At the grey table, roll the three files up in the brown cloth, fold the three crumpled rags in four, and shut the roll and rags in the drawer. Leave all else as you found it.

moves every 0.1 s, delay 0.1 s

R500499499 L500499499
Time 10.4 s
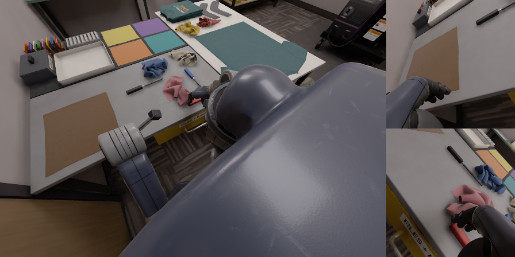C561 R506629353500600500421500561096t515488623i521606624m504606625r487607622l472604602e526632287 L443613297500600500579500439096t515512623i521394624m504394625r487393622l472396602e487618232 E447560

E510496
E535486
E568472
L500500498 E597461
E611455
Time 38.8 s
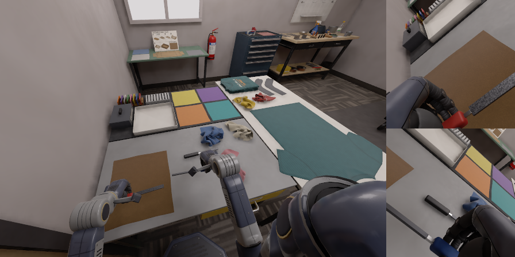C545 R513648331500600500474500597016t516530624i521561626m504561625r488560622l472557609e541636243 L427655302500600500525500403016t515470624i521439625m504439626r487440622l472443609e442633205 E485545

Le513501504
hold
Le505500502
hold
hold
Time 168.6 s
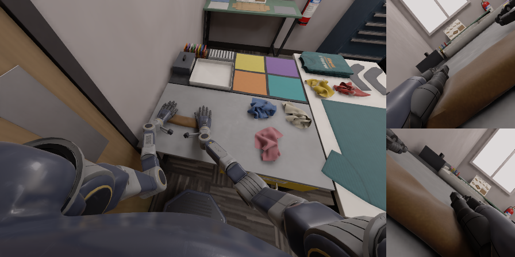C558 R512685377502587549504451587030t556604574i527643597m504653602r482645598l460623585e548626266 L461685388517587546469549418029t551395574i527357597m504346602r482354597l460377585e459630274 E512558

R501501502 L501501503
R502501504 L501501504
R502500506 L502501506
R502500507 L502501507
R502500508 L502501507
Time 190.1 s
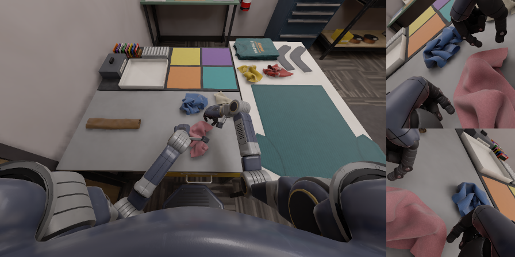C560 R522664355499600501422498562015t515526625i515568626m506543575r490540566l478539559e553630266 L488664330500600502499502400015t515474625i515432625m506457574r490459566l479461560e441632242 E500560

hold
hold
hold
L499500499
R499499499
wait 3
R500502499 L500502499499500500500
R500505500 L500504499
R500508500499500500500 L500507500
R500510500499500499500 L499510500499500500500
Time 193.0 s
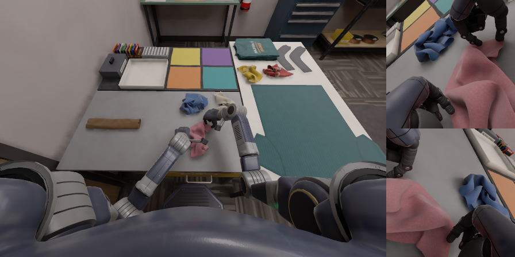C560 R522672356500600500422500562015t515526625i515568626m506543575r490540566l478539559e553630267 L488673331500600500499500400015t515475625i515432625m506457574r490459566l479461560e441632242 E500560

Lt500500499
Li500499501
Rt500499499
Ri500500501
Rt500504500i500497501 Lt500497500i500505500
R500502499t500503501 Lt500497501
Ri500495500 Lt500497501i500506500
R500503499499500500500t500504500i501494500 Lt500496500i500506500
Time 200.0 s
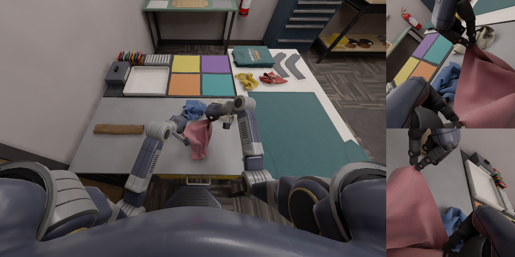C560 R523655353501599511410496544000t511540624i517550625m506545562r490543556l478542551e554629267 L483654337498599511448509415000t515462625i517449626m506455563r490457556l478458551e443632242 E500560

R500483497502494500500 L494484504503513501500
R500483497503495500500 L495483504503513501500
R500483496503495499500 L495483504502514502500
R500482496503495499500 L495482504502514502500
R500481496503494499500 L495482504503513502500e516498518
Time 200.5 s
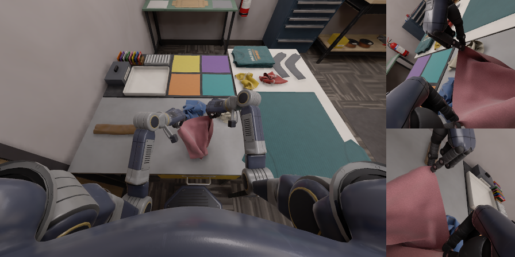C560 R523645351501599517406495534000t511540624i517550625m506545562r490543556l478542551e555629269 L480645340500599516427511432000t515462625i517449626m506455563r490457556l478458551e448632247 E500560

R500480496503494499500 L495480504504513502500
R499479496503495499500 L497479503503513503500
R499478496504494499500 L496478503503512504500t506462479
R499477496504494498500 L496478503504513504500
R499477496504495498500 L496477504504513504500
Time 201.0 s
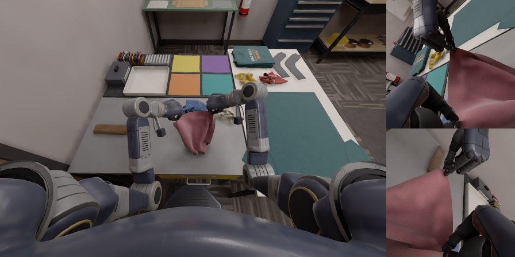C560 R522634350501597524403495523000t511540624i517550625m506545562r490543556l478542551e556627273 L478634342499597523412510453000t514461624i517449626m506455563r490457556l478458551e456631258 E500560

R499477496504494498500 L496477504504513504500
R499478495503494498500 L496478503504513503500
R499478496503494499500 L496478503503512503500
R499477496504494499500 L496477503503512504500
R499477496504495498500 L496477503504513504500
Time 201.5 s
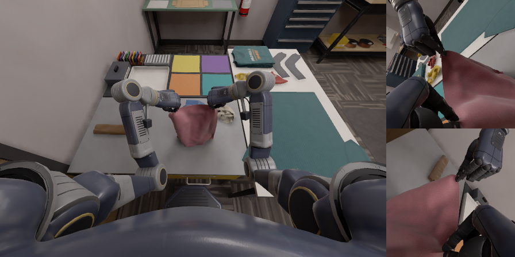C560 R522621348501595530401497511000t511541624i517550625m506545562r490543556l478542551e557624279 L476621345499595531403507477000t514460624i517449625m506455563r490457556l478458551e460626272 E500560

R499478496504495498500 L496478503504513504500
R499480496503495499500 L496480503503511503500e492490523
R499483496503495499500 L497482503503509502500e476494520
R499488497502497499500 L497488501502507502500e474497514
R499492498501498499500 L497493500501504501500e483497508
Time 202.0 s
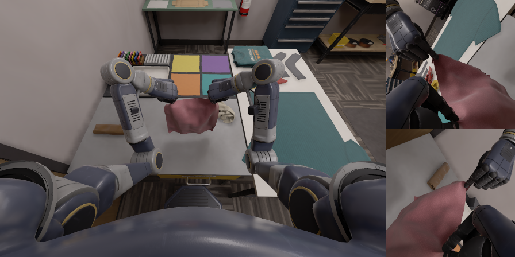C560 R522611347500593537400500502000t510541624i517550625m506545562r490543556l478542551e559621285 L474610347500593537400501498000t513459624i517450625m506455563r490457556l478458551e456621285 E500560

Le492498503
hold
hold
hold
hold
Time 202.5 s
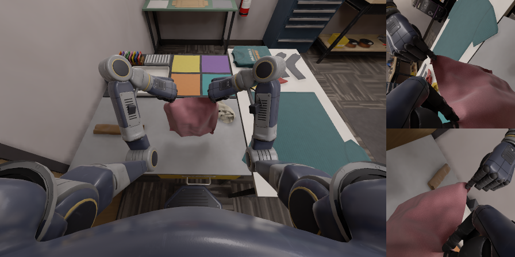C560 R522609347500593537400500501000t510541624i517550625m506545562r490543556l478542551e559620286 L474609348501593538400501501000t512459624i517450625m506455563r490457556l478458551e452620287 E500560

hold
hold
hold
hold
hold
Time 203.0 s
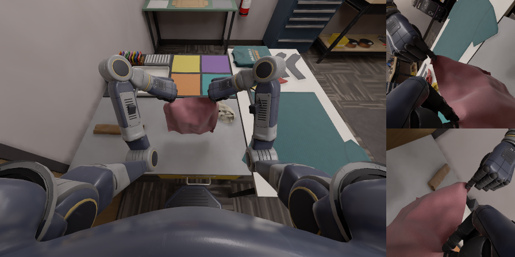C560 R522609347500593537400500501000t510541624i517550625m506545562r490543556l478542551e559620286 L474609348501593538400501500000t512459624i517450625m506455563r490457556l478458551e452620287 E500560

hold
hold
hold
hold
hold
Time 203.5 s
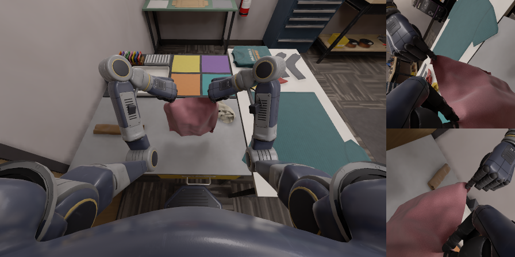C560 R522609347500593537400500501000t510541624i517550625m506545562r490543556l478542551e559620286 L474609348501593538400501500000t512459624i517450625m506455563r490457556l478458551e452620287 E500560

hold
hold
hold
hold
hold
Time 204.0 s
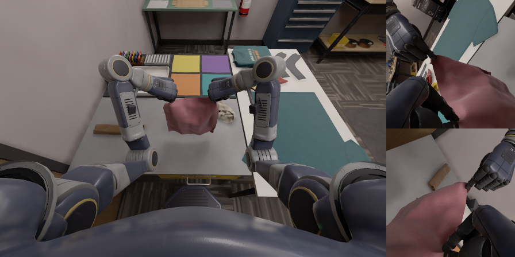C560 R522609347500593537400500501000t510541624i517550625m506545562r490543556l478542551e559620286 L474609348501593538400501500000t512459624i517450625m506455563r490457556l478458551e452620287 E500560

hold
hold
hold
hold
hold
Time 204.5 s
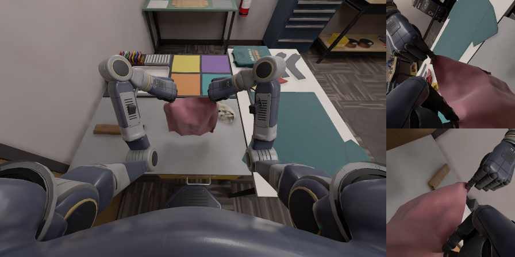C560 R522609347500593537400500501000t510541624i517550625m506545562r490543556l478542551e559620286 L474609348501593538400501500000t512459624i517450625m506455563r490457556l478458551e452620287 E500560

hold
hold
hold
hold
hold
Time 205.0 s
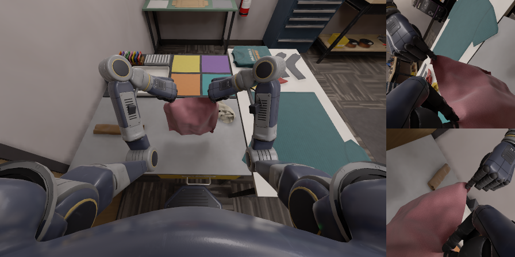C560 R522609347500593537400500501000t510541624i517550625m506545562r490543556l478542551e559620286 L474609348501593538400501500000t512459624i517450625m506455563r490457556l478458551e452620287 E500560

hold
hold
hold
hold
hold
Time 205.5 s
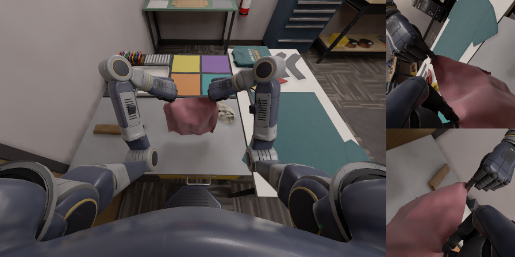C560 R522609347500593537400500501000t510541624i517550625m506545562r490543556l478542551e559620286 L474609348501593538400501500000t512459624i517450625m506455563r490457556l478458551e452620287 E500560

hold
hold
hold
hold
hold
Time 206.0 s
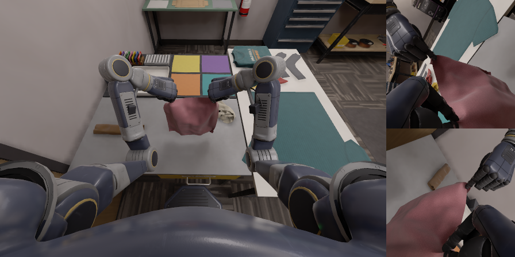C560 R522609347500593537400500501000t510541624i517550625m506545562r490543556l478542551e559620286 L474609348501593538400501500000t512459624i517450625m506455563r490457556l478458551e452620287 E500560

hold
R500499501 L500500501
R500500504 L500500505
R500501510 L499501510
R500502515 L499502514
R501502518 L499502518
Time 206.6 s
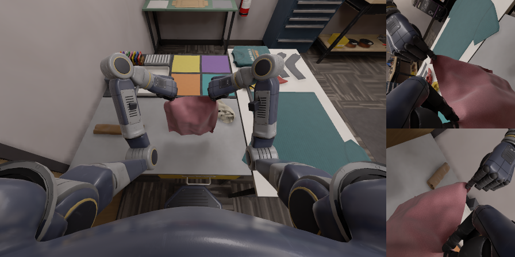C560 R522610351500593537400500501000t510541624i517550625m506545562r490543556l478542551e559619288 L473610351501593538400501501000t512459624i517450625m506455563r490457556l478458551e452620288 E500560

R501503520 L499503520
R501504520 L499504519
R501506517 L499506516500501500500
R501510511 L499509511
R500513505500500500500 L499514505499500500500
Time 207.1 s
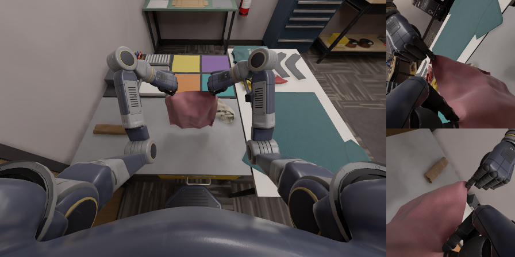C560 R522613361500593537400500501000t510541624i517550625m506545562r490543556l478542551e559616291 L473613362501593537400501501000t512459624i517450625m506455563r490457556l478458551e451616292 E500560

R500517498499501500500 L500517499
R500519493498501500500 L500519494499499500500
R500518489498500500500 L500518489498500500500
R500517487 L500517486498500500500
R500516484499500500500 L500515484
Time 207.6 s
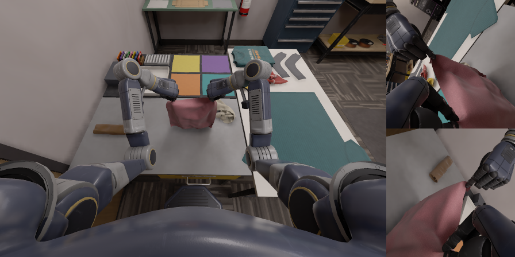C560 R522623359500594534400500501000t510541624i517550625m506545562r490543556l478542551e559619287 L473623359501594534400500501000t512459624i517450625m506455563r490457556l478458551e450620288 E500560

R500514482498500500500 L500514482499500500500
R500513481 L500514481498500500500
R500513481499500500500 L500514481i508536477
R500513481498500500500 L500513481499500500500
R500513481 L500512480498500500500
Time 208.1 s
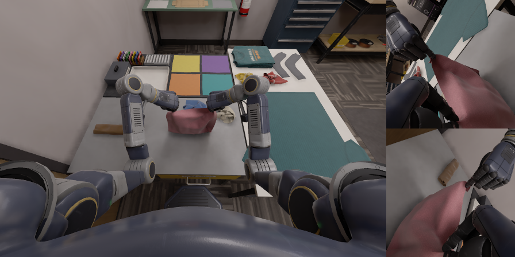C560 R522631349500595532400500501000t510541624i517550625m506545562r490543556l478542551e558625277 L473631350500595532400500501000t512459624i517450625m506455563r490457556l478458551e450626278 E500560

R500512480499500500500 L500512480
R500512479499500500500 L500512480499500500500
R500511479498500500500 L499512479499500500500
R499511480 L499511479499500500500
R500512480499500500500 L500511480499500500500
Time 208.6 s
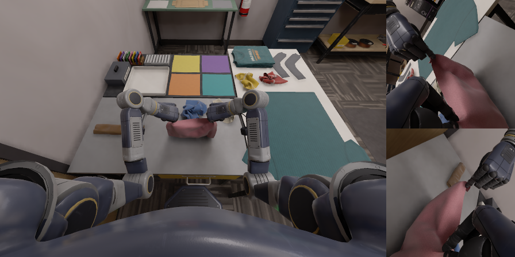C560 R522638339500596529400500501000t510541624i517550625m506545562r490543556l478542551e556630266 L473638339500596530400500501000t512459624i517450625m506455563r490457556l478458551e448630266 E500560

R500512479499500500500 L500511480498500500500
R500511479 L500511479
R500511480499500500500 L500511479
R500511480 L500511479499500500500
R500510479498500500500 L500511479
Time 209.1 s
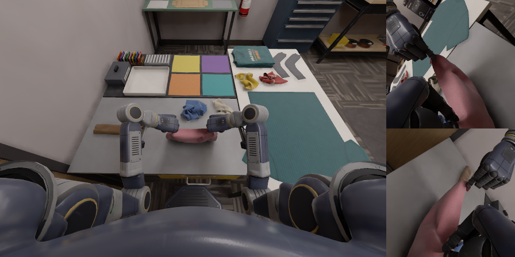C560 R522645328500596528400500501000t510541624i517550625m506545562r490543556l478542551e553632253 L473645328500596528400500501000t512459624i517450625m506455563r490457556l478458551e447632254 E500560

R500510479i507464477 L500511479499500500500
R500511479 L500511480499500500500
R500511479499500500500 L500511479499500500500
R500510479 L500510479499500500500
R500509481499500499500 L500509481
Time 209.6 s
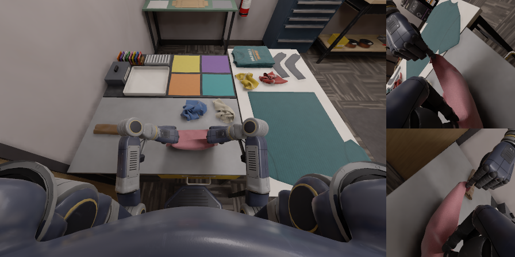C560 R522651317500597526400499501000t510541624i517549625m506545562r490543556l478542551e549632240 L473651317500597526400500501000t512459624i517450625m506455563r490457556l478458551e445632241 E500560

R500508484 L500507484499500500500
R500506489499500500500 L500506489
R500503493 L500504493
hold
R500500498
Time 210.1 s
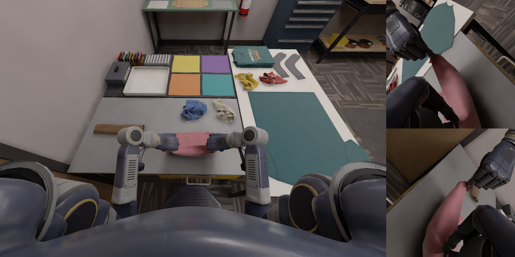C560 R522654310500597524400500501000t510541624i518549625m506545562r490543556l478542551e547631231 L472655311500597524400500501000t512459624i517450625m506455563r490457556l478458551e443631232 E500560

hold
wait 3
R499501501 L500501500
R499503503499500500500 L499503503499500499500
R499505507498500500500 L498505507498500499500
R498507511498501500500 L497507510497500500500
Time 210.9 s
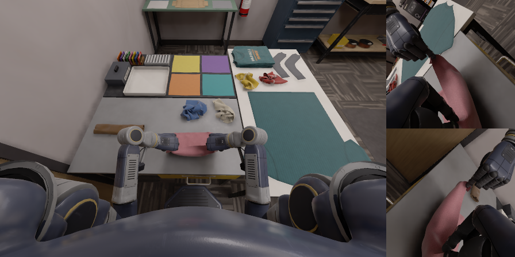C560 R522655311500597524400500501000t510541624i518549625m506545562r490543556l478542551e547631232 L472655312501597524400500501000t512459624i517450625m506455563r490457556l478458551e443631233 E500560

R498508514498501500500 L496509514
R499509516498500500500 L496509517498500500500
R499508518498500501500 L497507518498500500500
R499506519498500501500 L498506518498500500500
R499506519 L499506518498500500500
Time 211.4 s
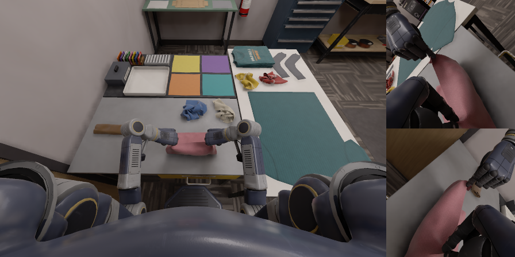C560 R521660319500598519400500501000t510541623i518549625m506545562r490543556l478542551e550632241 L471660320501598519400500501000t512459624i517450625m506455563r490457556l478458551e445632242 E500560

R499506518499500500500t513534482 L499506519i508536477
R499507517498500500500t510520490i503487490 L499507518499500500500
R499508517498500500500t510519490 L498508517498500500500
R499510517498500500500 L498510517498500500500
R500511516t509509497i501498499r499500500 L499511516498499500500
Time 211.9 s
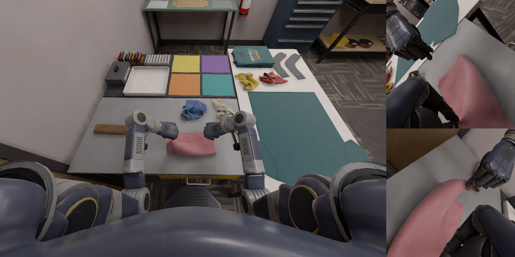C560 R521664330500599515400500501000t509557617i521529615m506547562r490543556l478542551e553632253 L470664330501599515400500501000t511459624i517450625m506455563r490457556l478458551e447632254 E500560

R500511515499500500500t509516491i502490492m500498501 L499512515498499500500
R499512515498500500500t509514493i502491494 L498512515498500500500
R499513515498500500500t507493504i498512506m500500498r500501498l500501499 L498513515
R499513515498500500500t507499501i500506504m500501498l500501498 L499513515498500500500t509465481
R499514514498500500500t506488504i498516507m500499499r500501500l500500499 L499514514498500500500
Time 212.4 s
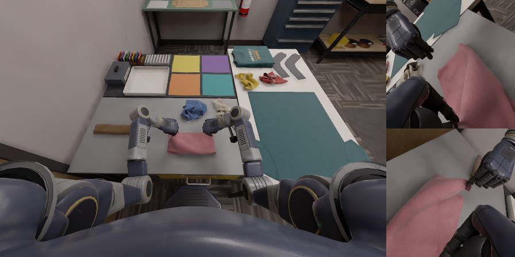C560 R520671339500599511400500501000t508555618i520533618m506546563r490543555l478542551e555631262 L469671339501599511400501501000t511458623i517450625m506455563r490457556l478458551e447631263 E500560

R499514513498500500500t506487504i499516506m500497504r500499504l501498503 L499514512498500500500
R500515511497500500500t504489504i497511504m500497507r500498507l501498506 L499515511497500501500
R500516510497501500500t504495502i499505502m500498507r500498506l501498505 L499516510497500501500
R500516509497501500500i500505502m500500503r500499503 L499516509497500500500e504494516
R500515508498500500500 L499516508498500500500
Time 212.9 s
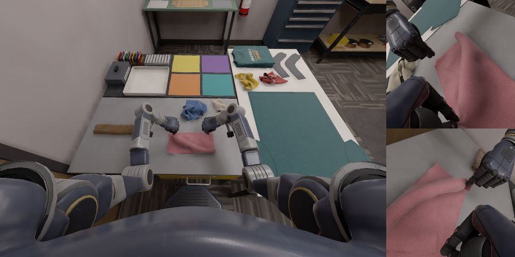C560 R520680346500600505400500501000t509547620i519544623m506544568r490541561l478540555e556628271 L469680346500600505400500501000t511457623i517450625m506455563r490457556l478458551e448628272 E500560

R500513506498500500500t504496501i501505502 L500513507498500500500
R500511504498500500500r500500499 L499511505498500500500
R500509502 L500508502499500500500
R499506501500500500500t503496502 L500506501
R499503500i501506502m500500499l500501500 L500505499
